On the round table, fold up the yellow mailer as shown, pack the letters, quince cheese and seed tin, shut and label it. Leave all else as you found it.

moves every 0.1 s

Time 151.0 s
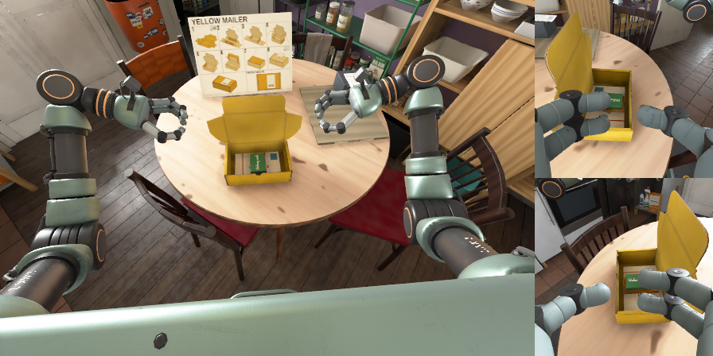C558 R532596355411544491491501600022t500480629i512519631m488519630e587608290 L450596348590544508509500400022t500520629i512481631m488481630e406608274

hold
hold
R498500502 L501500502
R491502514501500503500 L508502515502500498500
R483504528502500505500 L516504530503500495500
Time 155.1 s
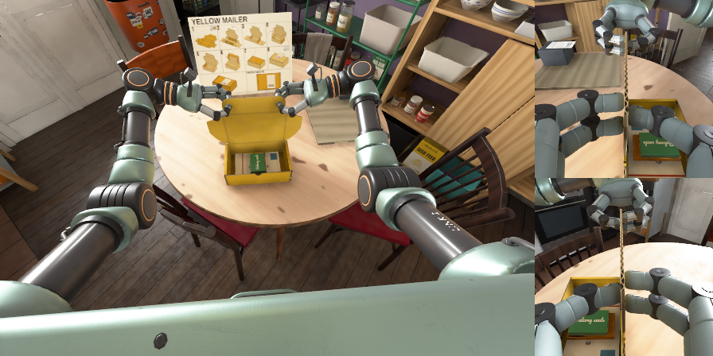C558 R506604380405531494492493599000t500491629i512507630m488506630e563599304 L474604377595531510509507401000t500509629i512494630m488494630e430599293

R501500497505500500500m500494497 L499500497505500500500
R502500490517500501500 L500501490516500501500t500491494
R502502482526500502500 L501502483526500502500
R502503478531500502500 L501504478530500503500
R502505478532500502500 L501506478532500503500
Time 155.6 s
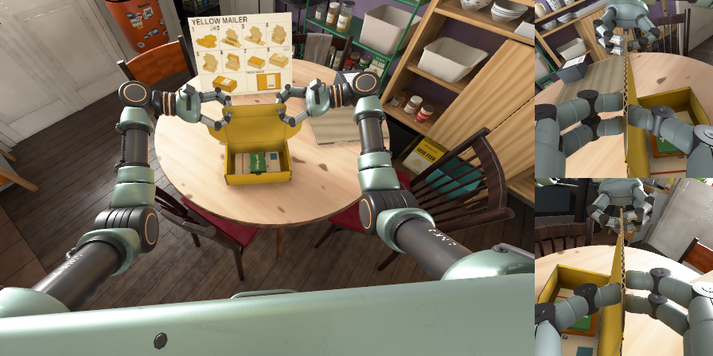C558 R507605374404528505493458590000t500491629i512507631m488506630e565609296 L475605371593528521508542410000t500510629i512493631m488495630e429609284

R502507480532499502500 L501507480532500502500
R502509482534499502500 L501509483534500502500
R501510485537500503500 L500511486536500503500
R501512488539500503500 L500512489539500503500
R501513492540500503500 L500513492540500503500
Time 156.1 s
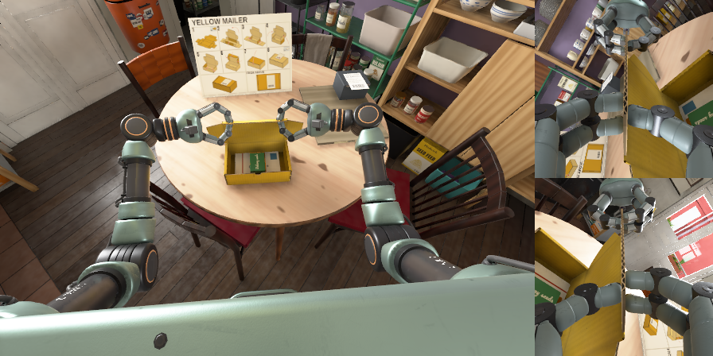C558 R507608367403516518496416554000t500491629i512507631m488506630e569621281 L475608365592517534505584446000t500509629i512494631m488495630e429621269

R501514494541500503500 L500514494541500503500
R501514496542500503500 L500514496542500503500
R501514497542500503500 L500514498542500503500
R501514499542500503500 L499515500542500504500
R500514501540500503500 L499514501540500503500
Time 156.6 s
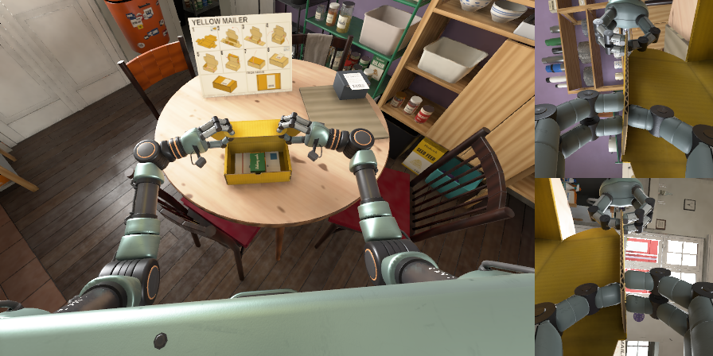C558 R507614365403494522502402483000t500492629i512507631m488507630e569624274 L475614363592495538499599517000t500509629i512494631m488494630e430624262

R500513503538500503500 L499513503538500503500
R500510503529501502500 L499509503529500502500
L499505502515500501500
R501503499504500500500
L500501499
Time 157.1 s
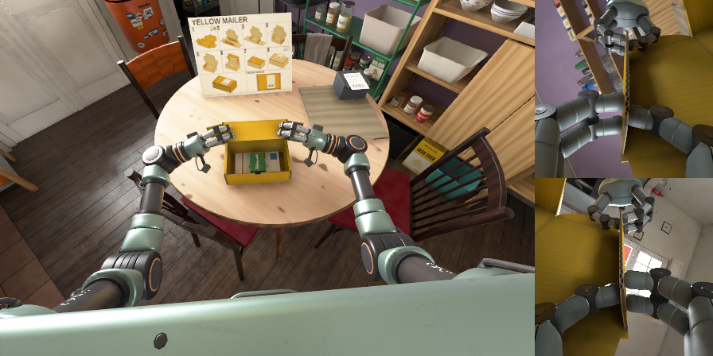C558 R507617366403482518505417445000t500492629i512507631m488507630e567623276 L475617363593482534496583555000t500509629i512494631m488493631e431623265

hold
hold
R500498500489500499500t500504497i500495497m500496498 L499498500489500500500t500496498i500504498m500505498
R500494501479500498500t500499500i500499500m500499500 L499494501479500499500t500501500i500501500m500501500
R500491502470500497500t500498500i500501500m500501500 L499490503470500498500t500501500i500499500m500499500
R500488504465500497500t500498500i500503500m500503500 L500488504465500497500t500502500i500497500m500497500
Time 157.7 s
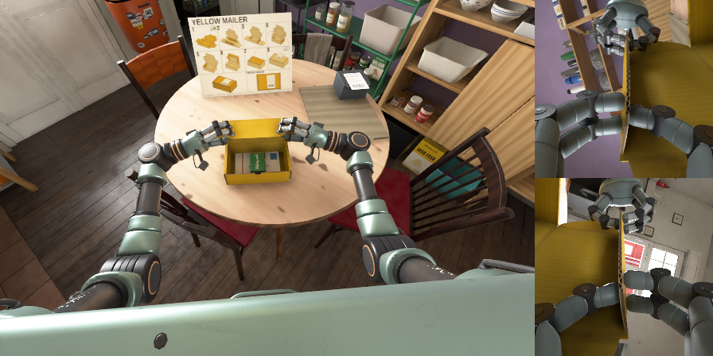C558 R507615367403490521503406467001t500490629i512507631m488508631e568623275 L475615364592490537497594533000t500510630i512493631m488493631e430624263

R500486506464500497500t500497500i500504500m500504500 L500486506464500497500t500503499i500496499m500496499
R500486507465500498500t500493500i500509500m500508500 L499486507465500497500t500508499i500491499m500491499
R499487508465500498500t500491500i500512499m500509500 L499487508465500498500t500508500i500488499m500489500
R502489508469500498500i500511499 L497489507469500498500i500488499m500492500
R515491501481500498500i500504500 L485492499481500498500i500495500
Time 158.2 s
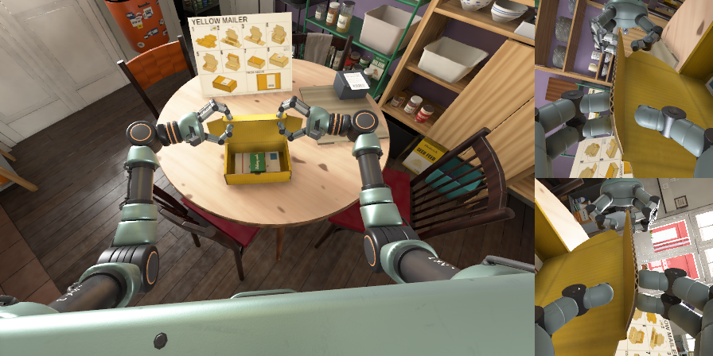C558 R507609371403509521498404528020t500481629i512520630m488518631e569620280 L474609368592509538502596472020t500519629i512481630m488482630e429621268

R529494495491501498500 L472494491491499500500i500500501m500499500
R530497495490504495500i500498500 L471496491489497504500t500501500
R525499501482507490500 L476499497480494507500
R518502508472509484500 L481502505470490511500i500501500
R514503513465512480500 L484504510462488515500
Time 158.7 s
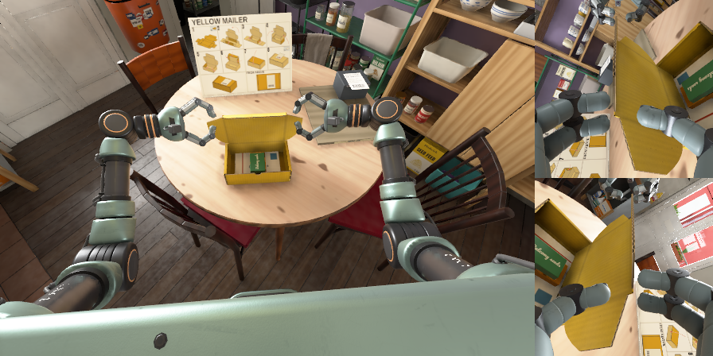C558 R520609372407530524488418556023t500480629i512519631m488519631e578617283 L462609367587529539498582443022t500520629i512481631m488481630e419618269

R512504515461514478500 L485504513459487517500
R512505515461514478500 L486504513459486516500
R512504515461514478500 L486504513459486516500
R511504514464513479500 L487504512460487515500
R509503511470510482500 L490503510467490513500
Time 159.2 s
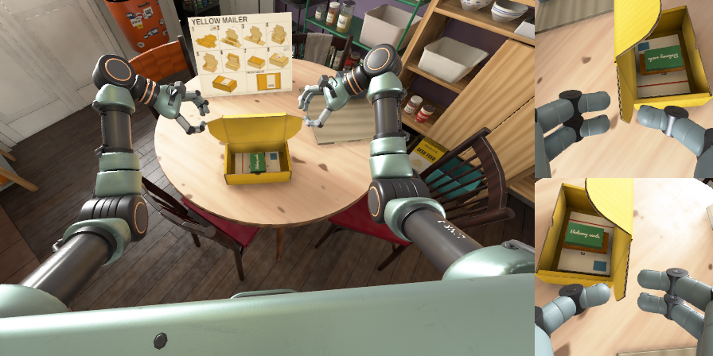C558 R527613379433574507486478597023t500480629i512519631m488519631e568601302 L454613373565574518503521402022t500520629i512481631m488481630e426602290

R506502507478507486500 L493502506477493510500
R503500503488504492500 L496500502488496506500
R501499499
hold
hold
